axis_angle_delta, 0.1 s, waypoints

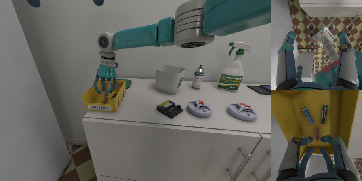R 619 -237 71, 13 16 -98, -98 16 -11, 32, tips 0 -22 123, 23 0 123, 0 23 123, -23 0 123. L 349 -67 359, 0 0 -100, 0 -100 0, 126, tips 0 73 123, 73 0 123, 0 -73 123, -73 0 123. Camera 149 -56 312, 71 -55 -44, -61 -79 0

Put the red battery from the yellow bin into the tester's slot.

right position: 0.8 0.1 -2.4; gripper: 3.2; thumb: 0.0 0.0 0.0; index: 0.0 0.0 0.0; middle: 0.0 0.0 0.0; ring: 0.0 0.0 0.0
left position: 0.0 0.0 0.0
